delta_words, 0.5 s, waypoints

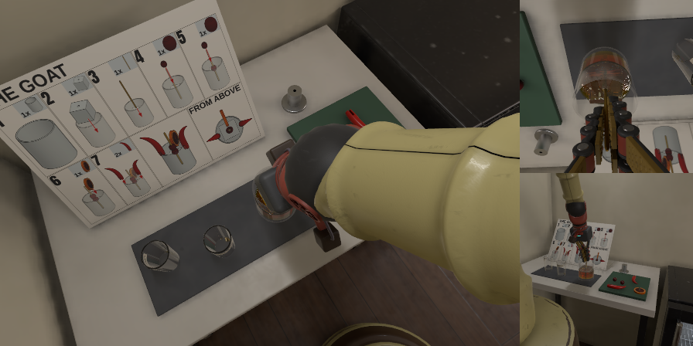R -9 502 209, -20 91 36, -88 0 -48, 4. Camera 610, -6 91 41, 100 7 0

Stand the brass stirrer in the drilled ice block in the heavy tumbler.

R right 0 tipaway 0 open 26
